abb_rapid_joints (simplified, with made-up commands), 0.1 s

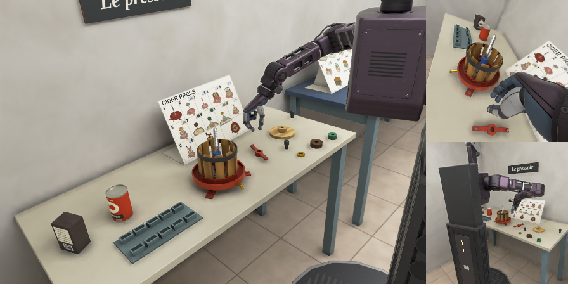R joints 67 59 -93 113 62 -42 37, 439 -139 150, -19 12 -97, 86 49 -11, 12, tips 12 27 105, 20 52 105, 6 51 105, -8 33 56, -18 32 50. Torso joints 667. Base. Camera 7 852 670, 47 -75 -47, -87 -49 -8
MoveAbsJ [67.5,59.3,-93.3,113.4,61.5,-42.2,36.7], v10, fine, tool0;
g_MoveTo 12.1;
Set_thumb [12.4,26.7,104.9];
Set_index [19.7,51.6,105.4];
Set_middle [5.7,51.1,105.1];
Set_ring [-8.2,33.4,55.5];
Set_little [-17.6,32.5,49.7];
Set_torso [667.3];
Set_base [0.0,0.0,0.0];

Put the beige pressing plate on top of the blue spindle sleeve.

MoveAbsJ [67.4,59.6,-93.3,113.2,61.8,-41.9,36.3], v20, fine, tool0;
g_MoveTo 15.8;
Set_thumb [12.4,21.2,104.9];
Set_index [19.7,57.2,105.4];
Set_middle [5.7,57.2,105.1];
Set_little [-17.4,32.4,49.7];
